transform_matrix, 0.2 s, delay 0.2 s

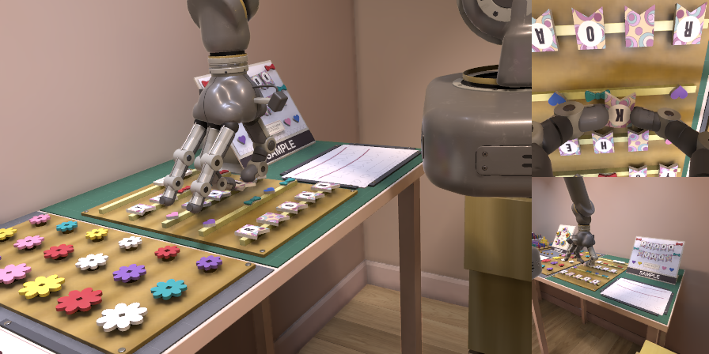R 454 -93 49, 2 3 -100, 42 91 4, 20, tips 0 -24 158, 30 118 162, 0 20 160, -30 118 162. Camera 151 700 321, 29 -91 -30, -96 -28 -9
matrix: -0.906 0.423 0.018 0.454 0.423 0.905 0.031 -0.093 -0.003 0.036 -0.999 0.049; gripper: 0.020; thumb: 0.000 -0.024 0.158; index: 0.030 0.118 0.162; middle: 0.000 0.020 0.160; ring: -0.030 0.118 0.162

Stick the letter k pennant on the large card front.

matrix: -0.920 0.392 0.020 0.425 0.393 0.919 0.035 -0.186 -0.004 0.039 -0.999 0.063; gripper: 0.018; thumb: 0.000 -0.023 0.158; index: 0.030 0.121 0.160; middle: 0.000 0.018 0.159; ring: -0.030 0.121 0.160
